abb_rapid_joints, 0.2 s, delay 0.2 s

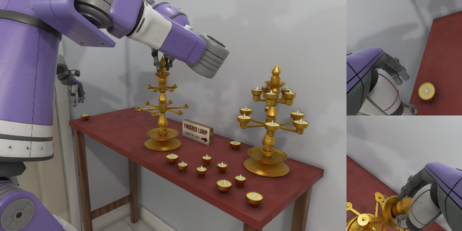R joints 82 30 -56 125 35 -114 75, 470 -82 303, 1 0 -100, 98 -19 1, 25, tips 13 25 124, 23 66 125, 7 65 125, -10 43 56. L joints 44 66 -41 96 31 -52 61, 506 426 99, 4 2 -100, -92 -40 -4, 46, tips 15 -16 125, 24 -78 125, 6 -77 125, -10 -40 66. Torso joints 465. Base. Camera -407 -649 431, 82 49 -29, 51 -86 1
T_ROB_R: MoveAbsJ [81.9,30.3,-55.7,124.7,35.4,-114.4,74.9], vmax, fine, tool0;
T_ROB_R: g_MoveTo 24.8;
T_ROB_R: Set_thumb [12.8,25.5,124.3];
T_ROB_R: Set_index [23.4,65.7,124.9];
T_ROB_R: Set_middle [6.7,64.9,125.1];
T_ROB_R: Set_ring [-10.3,42.8,55.9];
T_ROB_L: MoveAbsJ [44.2,66.2,-41.0,95.5,31.1,-51.7,60.5], vmax, fine, tool0;
T_ROB_L: g_MoveTo 46.1;
T_ROB_L: Set_thumb [15.0,-16.4,124.7];
T_ROB_L: Set_index [24.1,-77.7,125.4];
T_ROB_L: Set_middle [6.5,-77.2,125.4];
T_ROB_L: Set_ring [-9.9,-40.4,66.0];
Set_torso [465.0];
Set_base [0.0,0.0,0.0];

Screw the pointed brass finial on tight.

T_ROB_R: MoveAbsJ [82.9,38.8,-55.9,125.7,45.6,-96.7,57.3], vmax, fine, tool0;
T_ROB_R: g_MoveTo 26.5;
T_ROB_R: Set_thumb [14.7,26.0,124.3];
T_ROB_R: Set_index [23.4,67.0,124.9];
T_ROB_R: Set_middle [6.7,66.9,125.1];
T_ROB_R: Set_ring [-10.3,39.8,62.1];
T_ROB_L: MoveAbsJ [44.1,66.1,-41.0,95.5,31.0,-51.8,60.6], vmax, fine, tool0;
T_ROB_L: Set_thumb [15.1,-16.5,124.7];
T_ROB_L: Set_index [24.1,-78.0,125.7];
T_ROB_L: Set_middle [6.0,-77.6,125.4];
T_ROB_L: Set_ring [-9.8,-40.3,65.5];
